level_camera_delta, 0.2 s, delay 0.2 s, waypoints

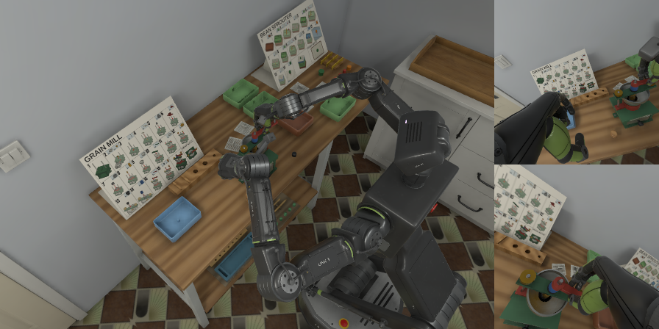R 41 1054 927, -6 100 -3, -61 -2 79, 11, tips 14 31 125, 24 56 126, 6 57 125, -10 43 56, -22 42 51. L -39 969 670, 15 96 22, 84 -1 -55, 23, tips 16 -21 107, 17 -73 107, 7 -43 74, -10 -40 66, -21 -39 60. Base. Camera 1287, -1 81 59, 100 1 0

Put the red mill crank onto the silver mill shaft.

R499499501500494500490t503521493i498489495m499491495r500499500l500500500 L500500500500500500501t500501500i500500500m500499499r500500500l500500500 B500500500
